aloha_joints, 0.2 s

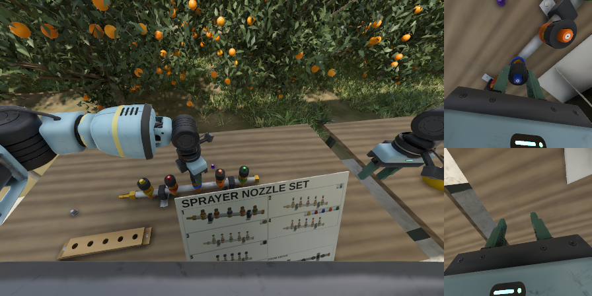R joints 96 80 -78 104 88 -90 24, 418 -480 167, 0 0 -100, 1 100 0, 51. L joints 109 28 -103 104 88 -78 -156, 449 96 111, 0 0 -100, -79 -61 0, 34. Torso joints 468. Base. Camera 154 0 567, 69 0 -72, 0 -100 0
[1.911, 0.481, -1.796, 1.813, 1.533, -1.357, -2.726, 0.31, 1.684, 1.404, -1.369, 1.822, 1.533, -1.574, 0.422, 0.46, 0.468, 0.000, 0.000, 0.000]

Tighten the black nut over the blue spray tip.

[1.908, 0.481, -1.793, 1.812, 1.532, -1.359, -2.847, 0.21, 1.684, 1.403, -1.369, 1.822, 1.532, -1.573, 0.422, 0.46, 0.468, 0.000, 0.000, 0.000]
